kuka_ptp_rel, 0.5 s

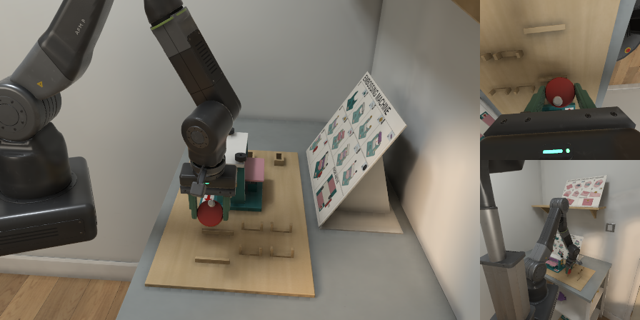R joints 24 44 106 24 32 -110, 404 -162 61, 10 20 -98, -91 41 -1, 57. Torso joints 504. Base. Camera 153 -971 600, 33 84 -44, 94 -35 3

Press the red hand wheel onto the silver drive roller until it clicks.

PTP_REL {A1 8.41, A2 5.75, A3 -8.22, A4 20.97, A5 16.70, A6 -22.87}
GRIP(46.6)
